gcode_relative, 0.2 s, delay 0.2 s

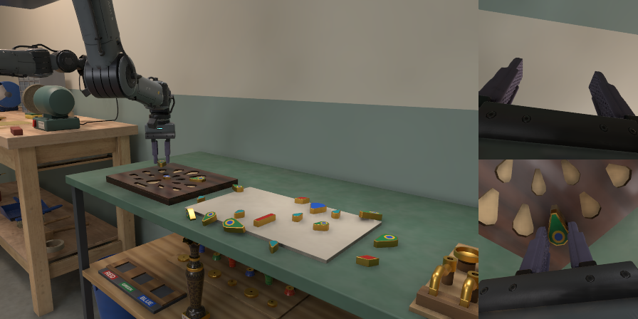R 406 22 58, 0 0 -100, -76 64 0, 28. L 413 246 339, 98 -3 -17, 4 100 4, 94. Base. Camera -305 -985 323, 72 66 -21, 68 -74 1

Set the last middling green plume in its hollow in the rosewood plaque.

T1 G91 G1 X-0.3 Y0.0 Z-2.5 A0.0 B0.0 C0.0 S0.3
